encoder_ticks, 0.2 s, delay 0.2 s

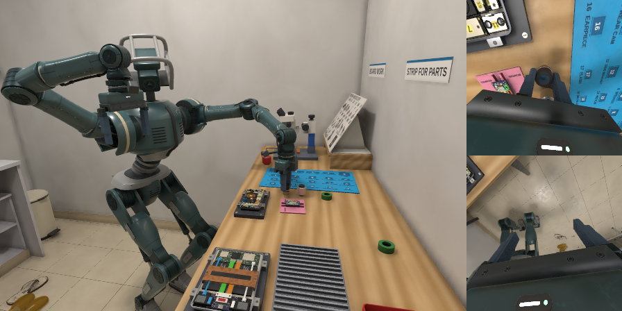R joints -2 126 27 106 -48 100 -150, 337 -343 332, 0 0 -100, 0 -100 0, 110. L joints 98 19 -117 58 -70 74 32, 597 162 36, 0 0 -100, 4 100 0, 32. Torso joints 263. Base. Camera 1010 -791 484, -55 78 -29, 83 56 -5
2027,3480,2361,3257,1501,3182,336,110,3164,2262,716,2710,1254,2888,2413,32,263,0,0,2048

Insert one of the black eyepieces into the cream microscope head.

2028,3480,2360,3257,1501,3182,336,110,3174,2265,719,2714,1256,2897,2414,0,263,0,0,2048
